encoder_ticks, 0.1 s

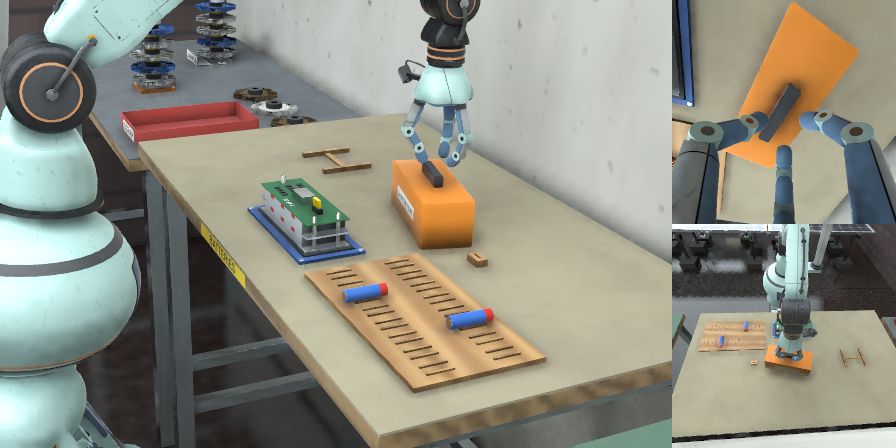R joints 4 38 78 0 58 11, 581 -39 123, 0 0 -100, 97 -26 0, 38, tips 0 -27 147, 23 13 147, -23 14 146. Torso joints 289. Base. Camera -205 -1324 629, 39 83 -39, 91 -42 2
2091,2477,2930,2052,2706,2172,38,0,-27,147,23,13,147,-23,14,146,289,0,0,2048

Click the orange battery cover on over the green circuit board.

2090,2491,2944,2052,2677,2173,38,0,-27,146,23,13,146,-23,13,147,289,0,0,2048
